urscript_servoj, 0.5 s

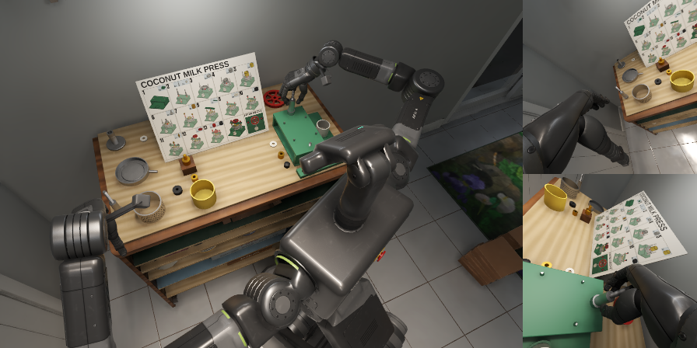R joints 125 78 -117 100 112 -60 -26, 455 -374 150, 0 0 -100, 74 67 0, 24, tips 15 27 124, 23 67 125, 6 66 125, -10 40 65, -22 40 59. L joints 125 80 -78 112 97 -95 24, 371 367 320, 0 0 -100, -98 18 0, 96, tips 15 12 123, 21 -106 124, 4 -106 125, -13 -107 122, -28 -104 102. Torso joints 292. Base. Camera -60 351 977, 37 -41 -83, -72 -69 1
servoj([2.1882, 1.3637, -2.0415, 1.7382, 1.9603, -1.0516, -0.4502]) # right
rq_move(192) # right
set_thumb([0.015, 0.027, 0.124]) # right
set_index([0.023, 0.067, 0.125]) # right
set_middle([0.006, 0.066, 0.125]) # right
set_ring([-0.010, 0.040, 0.065]) # right
set_little([-0.022, 0.040, 0.059]) # right
servoj([2.1758, 1.3982, -1.3580, 1.9575, 1.7007, -1.6511, 0.4250]) # left
rq_move(0) # left
set_thumb([0.015, 0.012, 0.123]) # left
set_index([0.021, -0.106, 0.124]) # left
set_middle([0.004, -0.106, 0.125]) # left
set_ring([-0.013, -0.107, 0.122]) # left
set_little([-0.028, -0.104, 0.102]) # left
set_torso([0.292])
set_base([0.000, 0.000, 0.0000])

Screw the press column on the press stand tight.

servoj([1.8884, 1.0778, -1.7925, 1.2493, 2.3333, -1.6361, -1.5680]) # right
rq_move(193) # right
set_thumb([0.014, 0.027, 0.124]) # right
set_index([0.023, 0.066, 0.125]) # right
set_little([-0.021, 0.040, 0.058]) # right
servoj([2.1761, 1.3981, -1.3577, 1.9570, 1.7010, -1.6520, 0.4247]) # left
